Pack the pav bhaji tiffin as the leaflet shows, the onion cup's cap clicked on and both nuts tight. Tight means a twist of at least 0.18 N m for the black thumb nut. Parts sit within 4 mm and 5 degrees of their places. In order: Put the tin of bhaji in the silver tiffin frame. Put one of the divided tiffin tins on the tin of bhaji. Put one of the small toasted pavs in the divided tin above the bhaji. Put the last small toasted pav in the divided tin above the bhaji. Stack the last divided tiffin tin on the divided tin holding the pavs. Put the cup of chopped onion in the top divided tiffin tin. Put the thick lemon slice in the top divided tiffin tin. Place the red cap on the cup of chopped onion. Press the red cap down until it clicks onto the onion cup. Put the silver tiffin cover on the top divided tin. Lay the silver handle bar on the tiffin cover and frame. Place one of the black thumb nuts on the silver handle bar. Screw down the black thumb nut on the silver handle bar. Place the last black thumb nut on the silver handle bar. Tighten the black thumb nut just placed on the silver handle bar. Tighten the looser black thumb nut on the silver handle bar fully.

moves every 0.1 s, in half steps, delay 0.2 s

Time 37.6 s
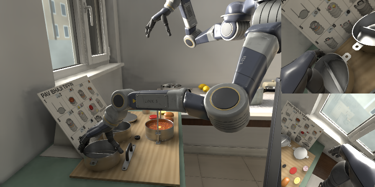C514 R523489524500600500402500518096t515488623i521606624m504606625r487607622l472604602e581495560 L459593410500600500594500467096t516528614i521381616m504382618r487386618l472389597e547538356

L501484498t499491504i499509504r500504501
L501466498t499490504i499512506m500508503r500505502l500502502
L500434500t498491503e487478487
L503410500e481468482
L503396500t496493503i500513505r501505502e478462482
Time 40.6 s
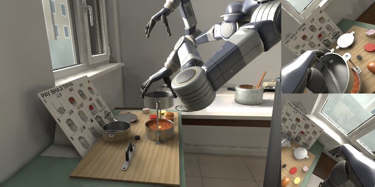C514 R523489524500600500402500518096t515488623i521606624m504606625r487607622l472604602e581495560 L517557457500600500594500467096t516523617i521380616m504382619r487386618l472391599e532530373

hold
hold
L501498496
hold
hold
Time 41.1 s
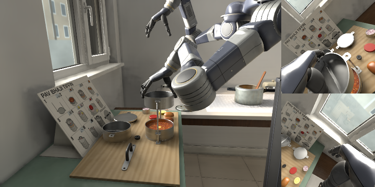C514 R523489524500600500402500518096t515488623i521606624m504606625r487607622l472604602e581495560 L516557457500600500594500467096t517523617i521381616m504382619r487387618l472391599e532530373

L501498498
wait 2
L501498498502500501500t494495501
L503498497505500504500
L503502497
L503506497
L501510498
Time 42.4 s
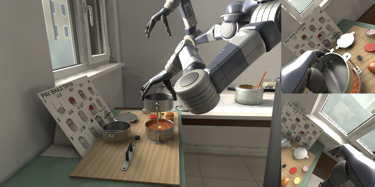C514 R523489524500600500402500518096t515488623i521606624m504606625r487607622l472604602e581495560 L516560457498600502594502467096t516523617i521381616m504382619r488386618l472391599e534531371

hold
L503504497
L503520497
L501538498
L501554498
L501562498e521520484
L501564498e520518485
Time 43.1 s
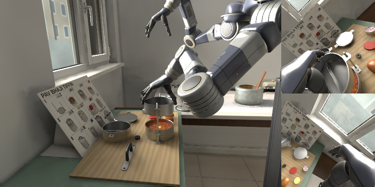C514 R523489524500600500402500518096t515488623i521606624m504606625r487607622l472604602e581495560 L516566457498600502594502467096t516523617i522381616m505382619r488386618l472391599e536533370

L501556498e517516488
L503536497
L503518497
hold
hold
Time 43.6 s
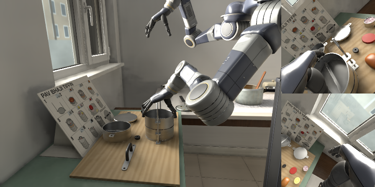C514 R523489524500600500402500518096t515488623i521606624m504606625r487607622l472604602e581495560 L516580457498600502594502467096t516523617i522381616m505382619r488386618l472391599e541538368

hold
Ri499500500m500496500 Lt496495501i499515506r501509503
Ri497500500m500476497r500484501l500495502
Ri496500500m501450480r500456492l502471507 L503500500502502501500
Ri495500500m502446456r502438465l506442491
Rm502467457r503453448l507442463
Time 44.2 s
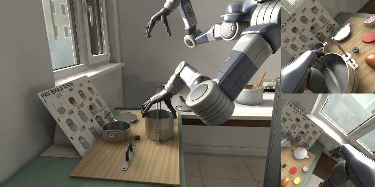C514 R523489524500600500402500518089t515488623i518605624m504578620r487586622l472594606e581495560 L516580457499600502594502466096t516523617i522381616m505382619r487386618l472391599e542538368

Rm501488474l505468455 L501500498
Rr501497481l501493468
Rm500499495l500500490
Rr500501495l500501495
Rr500501496
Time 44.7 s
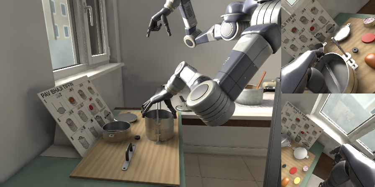C514 R523489524500600500402500518072t515488623i515605624m506544577r490539570l479538562e581495560 L516580457499600502594502466096t516523617i522381616m505382619r487386618l472391599e542538367

Rr500500498
Rr500500499
R504498493t500505502i500490502 Lt503498501i499510504m501505501r501506502
R506498479t500512502e505484504 Lt499499500i500502501m500501500r500501501
R509498461t500511501i500491501e509468508 Lt497501499i500499499m500499499r500499499l500499499
R514500432500498500500t500505500i500495500e507442504 Lt498502498i500498498m500498498r500498498l500497498
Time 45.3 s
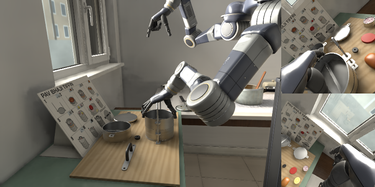C514 R523489523500600500402500518066t515491624i515600625m506544574r490540566l478539560e581494561 L516580457499600502594502466096t519523617i522380616m505382619r487386618l472391599e542538367

R518504409t500502500e506428502 L501494498t498504498i500497498m500497498r500497498l500496497
R520516400t500504500i500495500e491434492 L500482497t499505497i500496497m500495496r500494495l501495496
R518534401500498500500t499500500i500499500e468462482 L503462497t498511490i499492492m500491491r500485487l498485485
R515552412t500503500i500496500e465480482 L501430496t499508492i499494494m500492492r500488489
R514570429t500500499i500502500e474492487 L499410492t500504495r500493494l497491490
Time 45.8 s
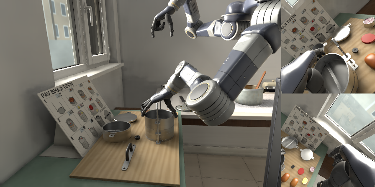C514 R527492502500600500401500517051t515501625i515590625m506544574r490540566l478539560e579479559 L516578457498600503594502466096t516529614i522375612m504376615r487380614l472387596e540537368

R512586450t500501500e493496496 L501402480t500501498r500498498
R510596469e499518504 L501404464498500499500
R506602487e504540508 L498416442
R502604494e507552511 L495434424
R503602497 L493454407
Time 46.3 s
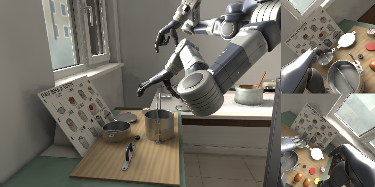C514 R530511489500600501401500516051t515502624i515592625m506544574r490540566l478539560e576478558 L516556452498600503594502466096t515536606i521370607m504369608r487369605l469375583e535530367

R503602497 L492472398498500499500e551496412
R504602498e512572502 L493488394e569500409
R503602500e514572501 L493496394e584504413
R503604500e516562500 L495500395498500499500e593506421
R502604501e515554497 L493500394e600504432
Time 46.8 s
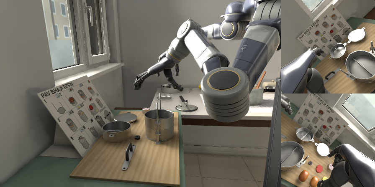C514 R530543488501600500401501516051t515502625i515592625m506544574r490540566l478539560e579498559 L514545425499600502594502466096t515536606i521370607m504369608r487369604l469375583e550529342

R502604501e515552494 L493500394e604504445
R502602501e515550491 L493498394e601500458
R502600501e513546490 L494498397497498500500
R502590501e512542489 L493500407
R502564501e508530491 L496500432498500499500
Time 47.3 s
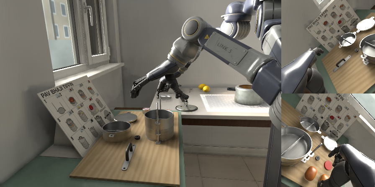C514 R530571488501600500401500516051t515502625i515592625m506544574r490540566l478539560e583512557 L512545396499600501594501466096t515536606i521370607m504369608r487369604l469375583e578529328

R503538500 L497500459
R500516500 L500500482
R502504501
hold
hold
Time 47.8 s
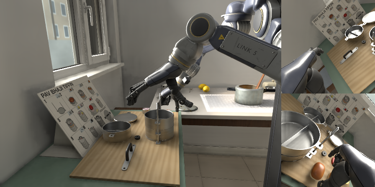C514 R530584488500600500401500516051t515502625i515592625m506544574r490540566l478539560e584517556 L511545383500600501594500466096t515536606i521370607m504369608r487369604l469375583e587529326

hold
hold
L503498503
R502498501
hold
L502500501
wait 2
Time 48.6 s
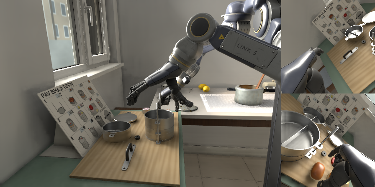C514 R530584488500600500401500516051t515502625i515592625m506544574r490540566l478539560e584516556 L511545383500600500594500466096t515536606i521370607m504369608r487369604l469375583e586529326

R502512501
R502528501
R502540501
R502548501
R502546501e501518493
R503538500
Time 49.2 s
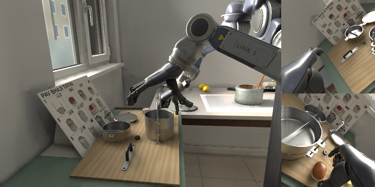C514 R530591488500600500401500516051t515502625i515592625m506544574r490540566l478539560e585520555 L511545384500600500594500466096t515536606i521370607m504369608r487369604l469375583e586529326

R503522500
hold
hold
Ri500499500
Rt500504500i500495500
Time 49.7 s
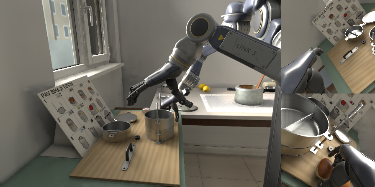C514 R530598488500600500401500516051t515502625i515592625m506544574r490540566l478539560e585523554 L511545383500600500594500466096t515536606i521370607m504369608r487369604l469375583e586529326

hold
Ri500495500
Rt500503500i500495500
Rt500503500i500495500
Rt500503500i500495500
Rt500503500i500495500
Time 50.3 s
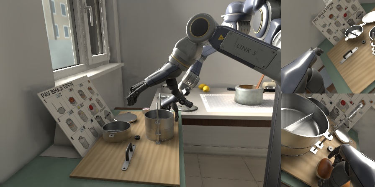C514 R530597488500600500401500516044t515506625i515585625m506544574r490540566l478539560e585523554 L511545384500600500594500466096t515536606i521370607m504369608r487369604l469375583e586529326

Rt500503500i500495500
Rt500503500i500495500
Rt500503500i500495500
hold
Rt501509500i501491499m500500497r500500498l501500498
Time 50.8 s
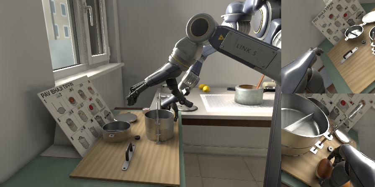C514 R530597488500600500401500516036t515510625i515578626m506544574r490540566l478539560e585523554 L511545383500600500594500466096t515536606i521370607m504369608r487369604l469375583e586529326

Rt501514499i502486498r500500497
Rt501514499m500500497r500500497l501500497
Rt501516498i501485497m500500497r500500497
Rm500500497r500500497l501500498
Rm500500497r500500497l500500498
Rm500500497r500500497l500500498
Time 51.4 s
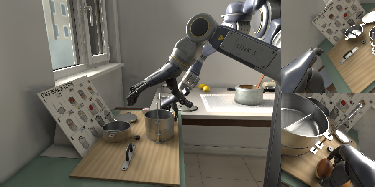C514 R530597488500600500401500516034t515511625i515577625m506544569r490540562l479539556e585523554 L511545384500600500594500466096t515536606i521370607m504369608r487369604l469375583e586529326

hold
R503488500m500500497r500501497l500501498
R503470500
R502440501m500500497l500501498
R502414501e489456517
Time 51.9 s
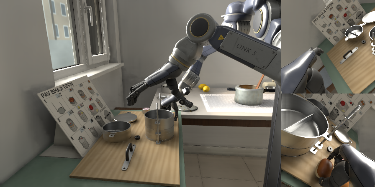C514 R530595488500600500401500516034t515511624i515577625m506544565r491541558l479540553e585522554 L511545384500600500594500466096t515536606i521370607m504369608r487369604l469375583e586529326

R500396500m500501498r499501499l500501499e485448516
R501392498e486448517
R503392500e486450511
R503392497r500502499e482450509
R495398481e461456494
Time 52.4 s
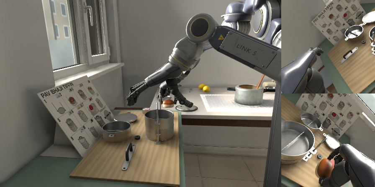C514 R530571488500600500401500516035t515511624i515577625m506545562r490541556l478541551e583512558 L511545384500600500594500466096t515536606i521370607m504369608r487369604l469375583e586529326

R484408459e432466473
R473436432e404476447
R464468411e393492423
R460492400500502500500e396504405
R461506399e412508402
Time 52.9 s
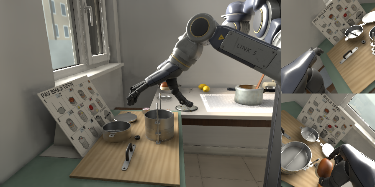C514 R524548475500600500401500516035t515511624i515577625m506545562r490543556l478541551e563501548 L511545384500600500594500466096t515536606i521370607m504369608r487369604l469375583e586529326

R466528405e432514406
R470552416e453526418
R477576440499502502500e474534437
R485590465
R494580485
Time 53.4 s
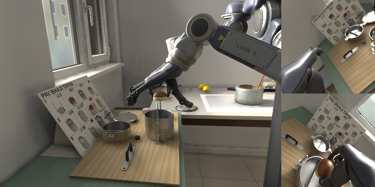C514 R515558451501600501402501517035t515511624i515577625m506545562r490543556l478541551e546506525 L511545383500600500594500466096t515536606i521370607m504369608r487369604l469375583e586529326

R501558498
R503532503
Rt500516499
hold
hold
